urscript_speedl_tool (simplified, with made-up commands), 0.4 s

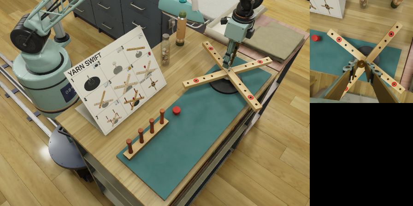R 358 811 890, -1 100 -1, 61 1 79, 30. Base. Camera 995, 0 79 62, 100 0 0

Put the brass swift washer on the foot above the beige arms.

speedl(in_tool([-0.018, 0.072, 0.038, 0.01, 0.00, -0.49]), a=5)
rq_move(223)
set_base([0.000, 0.000, 0.000])
